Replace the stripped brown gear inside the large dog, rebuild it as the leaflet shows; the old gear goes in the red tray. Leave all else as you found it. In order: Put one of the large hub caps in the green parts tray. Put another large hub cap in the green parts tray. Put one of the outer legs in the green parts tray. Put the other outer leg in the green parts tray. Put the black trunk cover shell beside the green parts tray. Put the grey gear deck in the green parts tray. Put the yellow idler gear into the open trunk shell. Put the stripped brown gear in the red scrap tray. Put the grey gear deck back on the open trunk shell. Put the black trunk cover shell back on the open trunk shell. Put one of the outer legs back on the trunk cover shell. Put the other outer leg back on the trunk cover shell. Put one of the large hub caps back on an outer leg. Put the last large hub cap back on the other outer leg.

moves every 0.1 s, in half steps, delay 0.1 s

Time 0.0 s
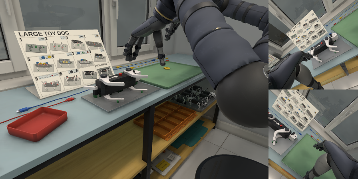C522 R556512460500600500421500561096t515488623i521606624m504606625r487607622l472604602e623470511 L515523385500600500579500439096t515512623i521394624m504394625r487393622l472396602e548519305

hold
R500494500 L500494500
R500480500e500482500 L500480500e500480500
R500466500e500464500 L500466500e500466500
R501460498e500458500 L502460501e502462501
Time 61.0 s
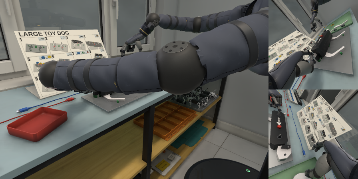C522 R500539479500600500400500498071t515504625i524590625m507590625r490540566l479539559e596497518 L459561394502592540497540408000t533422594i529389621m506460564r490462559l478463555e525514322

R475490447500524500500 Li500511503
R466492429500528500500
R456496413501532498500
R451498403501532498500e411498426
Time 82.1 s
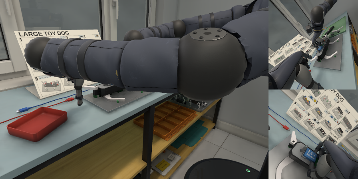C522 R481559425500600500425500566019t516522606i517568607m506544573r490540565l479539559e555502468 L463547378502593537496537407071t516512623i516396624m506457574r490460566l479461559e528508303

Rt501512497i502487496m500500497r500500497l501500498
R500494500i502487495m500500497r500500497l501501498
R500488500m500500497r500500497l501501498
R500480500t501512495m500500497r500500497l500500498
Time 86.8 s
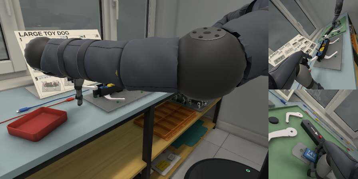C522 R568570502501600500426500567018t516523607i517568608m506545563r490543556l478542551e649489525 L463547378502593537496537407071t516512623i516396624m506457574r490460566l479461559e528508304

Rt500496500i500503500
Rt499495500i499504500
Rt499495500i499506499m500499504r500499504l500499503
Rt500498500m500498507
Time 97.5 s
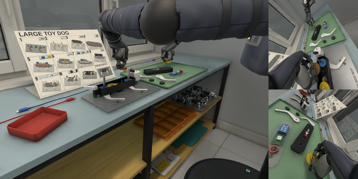C522 R561558541498600505408501461002t518534606i519559607m506544569r490542561l478540555e653486524 L490542435495600502470500405003t518467607i519442608m507456564r490459558l479459553e519494342

Ri501491495m500500497r499501498l501501498 L500500500m500499501r499498500
Rt501510495r499501498l500501498 Lt500497498l500500501
R497498497t501508496i501492496m500501497r500501498l500501498 L500498500i501503498m500500502r500500501
R491496489t500508496r500501498 L500488500i501503499r500501502l501501502
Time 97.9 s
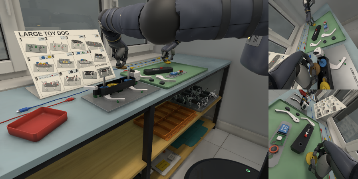C522 R561557541498600505408501461002t518534606i519559608m506544565r490542558l478541553e653486524 L490542435495600502470500405004t518467607i518442608m507455565r490458558l478459552e519494342

R483494477t500507496i501493496m500501498r500501498 L498476499m500501502
R468490454l500500499 L495474493500498500500
R455484433t501506497 L492480488500492500500
R446482419497500500500i501494497 L486490483500486500500
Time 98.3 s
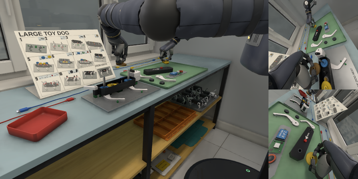C522 R556556533498600505408501461003t517534606i518559608m506545563r490543556l478542551e652486525 L489537434495600502471500404003t518467606i519441608m507456567r490459559l479460554e519492342

R438480413 L481498476500480500500
R438480410 L473500467501474498500t500498499i500503498m500500501r500500501l500500501
R436478408500502500500 L467500459501466498500
R436478408498502499500e435504508 L465500452501462498500e499486449
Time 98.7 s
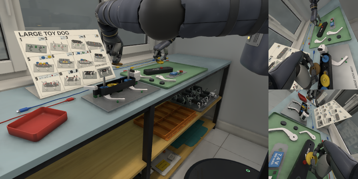C522 R543552514499600504408500461003t518534607i518559608m506545563r490543556l478542551e644489526 L484537428495600501488501401003t518467606i519441608m507456567r490459560l479460554e518491336

R436480408e429500505 L464500450500462500500
R438478410e425504501 L462498452500464500500
R439482408497500500500e423510497 L464500453501464498500
R438480410e417510492 L464500453501462498500
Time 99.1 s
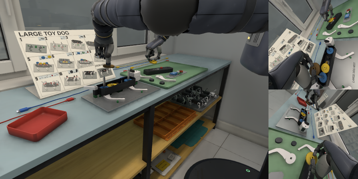C522 R530547494499600504408501462003t518534607i518559608m506545563r490543556l478542551e629490527 L476537417496600500517501401003t518467607i518441608m507456568r490459560l478460555e519489325

R438482410e411502487 L462498452500462500500
R436484408500502500500e406506480 L462498452500462500500t499498499
R436486408497502500500e404504473 L462500452500462500500
R438490410 L465502454500462500500
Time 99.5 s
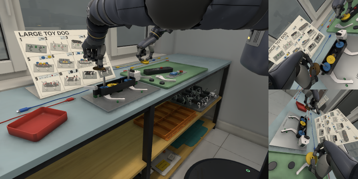C522 R516544474500600502407501463003t518534607i518559608m506545563r490543556l478542551e610492524 L469537407497600500544501410003t517467607i518441608m507456568r490459560l478460555e520486317

R438490410 L465502454500462500500
R438494407 L465504454500462500500
R436496408 L467506456501464498500
R437498411500500500500 L469506460500466500500
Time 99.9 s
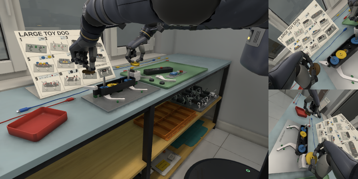C522 R503542454500600501407500463003t518534607i518559608m506545563r490543556l478542551e590493515 L461537397497600499568501426003t517467607i518441608m507456568r490459560l478460555e522485312

R441500415e423498439 L470506464500468500500
R452508430499502502500 L472506462500468500500
R465520446 L468508457500468500500
R479538469 L465512454500466500500e501496496
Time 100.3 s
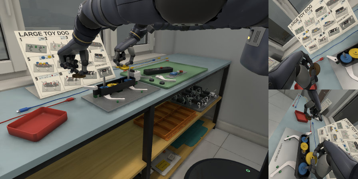C522 R491543437500600501407500463003t518534607i518559608m506545563r490543556l478542551e574493502 L455539388498600499584501445003t517467607i518441608m507456568r490459560l478460555e523484310

R492548488 L462514452500462500500
R498540499 L462514452500462500500
R502526501 L464516453500462500500
R500512500 L465518454500462500500
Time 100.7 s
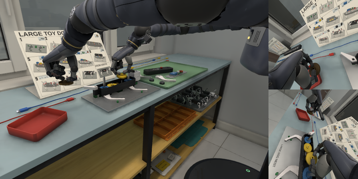C522 R489552434500600501407500464003t518534607i518559608m506545563r490543556l478542551e571498498 L447542377499600499595501470003t517467607i518441608m507456568r490459560l478460555e523484309

L465520454500462500500
R502502501498500499500t500506498 L465520454500462500500
L466520457500464500500
L466518457500464500500e493502520
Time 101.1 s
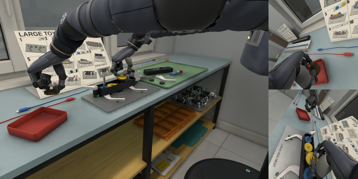C522 R489553434500600500407500464003t517534607i518559608m506545563r490543556l478542551e571499498 L439546367499600499600501499003t517467607i518441608m507456568r490459560l478460555e522487311

Re498498499 L467518459500464500500
L472514462500468500500e493510523
Rt500505497 L478512470500474500500t501497498i501504498m500500499r500500499l501500499e496514520
Ri501495497 L486512480500484500500
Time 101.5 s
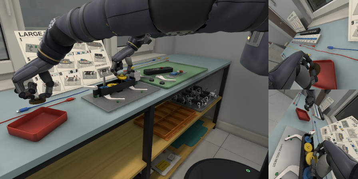C522 R489553434500600500407500464003t517534607i518559608m506545563r490543556l478542551e571499498 L433550358500600500597500524003t517467607i518441608m507456568r490459560l478460555e521488315

L491504489500490500500
L497502495
L498498499
Rt501506497 Lt500498499
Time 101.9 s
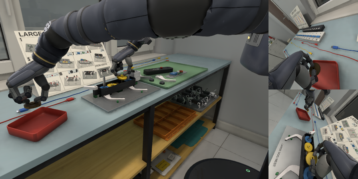C522 R489553434500600500407500464003t517533607i518558607m506545563r490543556l478542551e571499498 L431551356500600500595500530003t518467607i519441608m507456567r490459560l479460554e520489318

L500500500
L500500500
hold
hold
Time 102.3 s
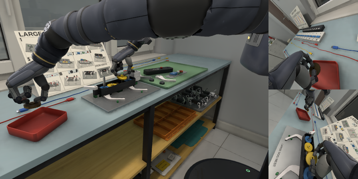C522 R489553434500600500407500464003t517533607i518558607m506545563r490543556l478542551e571499498 L431551356500600500595500530003t518467607i519442608m507456567r490459560l479460554e520489318

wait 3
L500498503
hold
L500498500i500503499m500500501r500500501l500500501
hold
R500500500 L498502499
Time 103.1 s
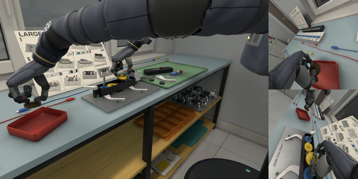C522 R489553434500600500407500464003t517533607i518558607m506545563r490543556l478542551e571499498 L431551356500600500595500530003t518467607i519442608m507456567r490459560l479460554e520489318

R500506500 L498512499502498501500
R500512503 L498524496
R500516503t500507496 L497546492
R499516502 L495562493
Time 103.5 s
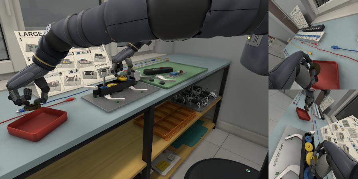C522 R489554434500600500407500464003t517533607i518558607m506545563r490543556l478542551e571500498 L430554356500600500595500531003t518467607i518442608m507457568r490459561l479460555e520491318

R500516500 L497562497
R500512500 L498550499
Rt501507496i501494497 L500534500
Rt501508496 L500520500
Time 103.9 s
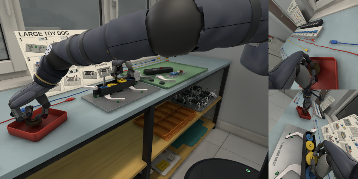C522 R489558434500600500407500464003t517534607i518559607m506545563r490543556l478542551e571502497 L430566355500600500595500531003t518467607i518442608m507457568r490459561l479460555e520497321

L500508500
hold
hold
R500506500
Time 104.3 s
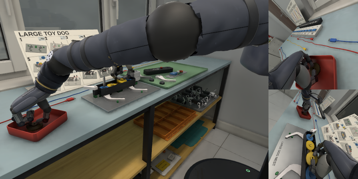C522 R489558434500600500407500464003t517534607i518559607m506545563r490543556l478542551e571502497 L430569355500600500595500531003t518467607i518442608m507457568r490459561l479460555e521499322

R500510500
R501512498
R501512498t501506497i501495498 Li501502499
Rt500502499i500498499 Lt500499500i500501500
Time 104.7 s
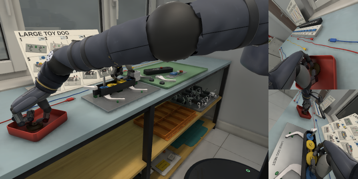C522 R489559434500600500407500464003t517534607i518559607m506545563r490543556l478542551e571502497 L430569355500600500595500531003t518467607i518442608m507457568r490459561l479460555e521499322

R500502500t500499500i500501500 Lt500501500i500499500
Rt500497500i500502500 Lt500503500i499498500
Rt500495502i500504500 Lt500504500i499496500
Rt500496500i499505500m500499504r500499502l500499501 Lt500504500i499493500m500500502r500500502l500500502
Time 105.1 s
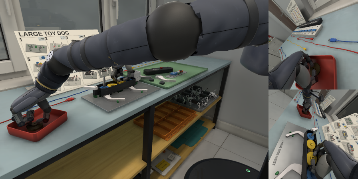C522 R489560434500600500407500464004t517533606i518560608m506545563r490543556l478542551e571503497 L430569355500600500595500531005t518468607i518441608m507456568r490459561l479460555e521499322

Rm500499505r500500503 Lm500500504r500501503l500501503
Rm500500506r500498506l501498505 Li500497500m500500505r500502503
R500498500m500500506r500499504l501499504 Lm500500504r500501503l501501503
R500486500m500500505r500500503 L500488500
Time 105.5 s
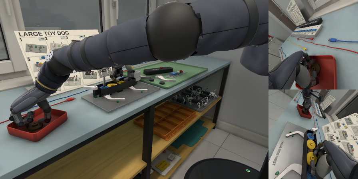C522 R489560434500600500407500464010t517529607i518565608m506544568r490542560l478540553e571503497 L430569355500600500595500531012t518472607i517434608m507457571r490460563l478461557e521499322

R500470500m500500504r500500502l500500502 L501474498e495480493
R503446503r500500502e499470507 L503454500r500500501
R506426505r500500502l500500502e502456513 L506440502m500500501
R515422510r500500502 L509448505
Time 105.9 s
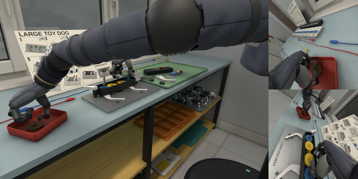C522 R489554435500600500407500464010t517529606i517565608m506544574r490541563l478539557e571500498 L430564355500600500595500531012t518472607i518434608m507457574r490460566l479461559e520495320

R523436517t500496500i500504500l500500502 L512466508500504500500
R521456518500504500500t499489501i498512500r500499501 L512480508501514498500
R523474520500508500500t499489501i499511500l501500501 L512484508503524497500
R533482526500518500500t499493500r500499501 L518484510504530498500
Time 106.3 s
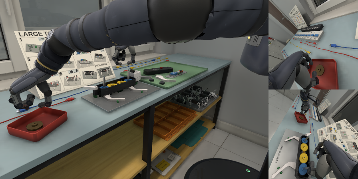C522 R493540438500600500406500465017t517525607i517570608m506544574r490541565l478539559e574493502 L432555357500600501597500526012t518472607i518434608m507457574r490460566l479461560e521491316

R547482538500526500500 L525478517506534500500
R565488553500530500500 L530476520504536498500
R579496565498532499500e569492549 L530476520504536498500
R585504570500534497500e577494548 L530478520507536498500
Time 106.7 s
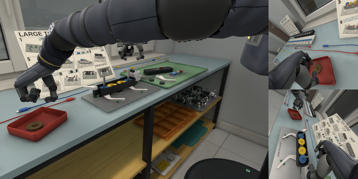C522 R503537446499600500402499481027t516518607i516577608m506544574r490540566l479539559e583491510 L437551360501600503600499502012t518472607i518434608m507457574r490460566l479461560e523489308

R585508570501532498500e580496545 L531478519505536497500
R582512565501530498500e582500539 L531480519505536497500e509498474
R578516562500530497500e582502533 L530478520505536497500
R579520565498532499500 L529474522506536500500
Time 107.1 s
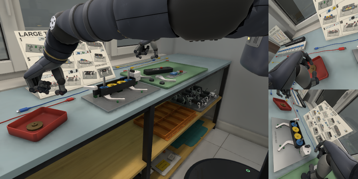C522 R521538461499600500400499506027t516518607i516577608m506544574r490540566l479539559e600491520 L444547364504600506597497475012t518472607i518434608m507457574r490460566l479461560e525488302

R580530566501534498500 L531480519504536498500
R580534566501534498500 L531478519505536497500
R580536566501534498500 L530478520505536497500
R580538566501534498500 L530478520505536497500
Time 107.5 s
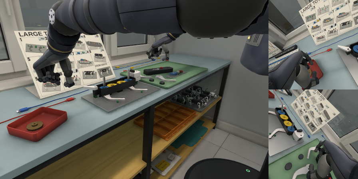C522 R538544476499600500405499530027t516518607i516577608m506544574r490540566l479539559e619491526 L450541369507599508586498450012t518472607i518434608m507457574r490460566l479461560e527488299

R579538565500534500500 L530476520504536498500
R579538565500534500500 L528478519504534498500
R577538561501532498500 L528480519505534497500
R567534554500526497500 L525482517505530497500
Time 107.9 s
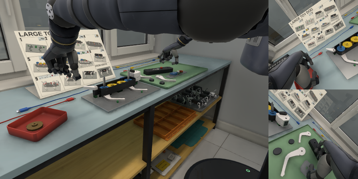C522 R555552490499600500416499554027t516518607i516577608m506544574r490540566l479539559e639490527 L457537374511599509570499429012t518472607i518434608m507457574r490460566l479461560e527489299

R553526543498522499500 L520486514504524498500
R535516530500516500500 L512492508503514500500
R520510517 L506496505500508500500
R509504508500504500500 L503498503
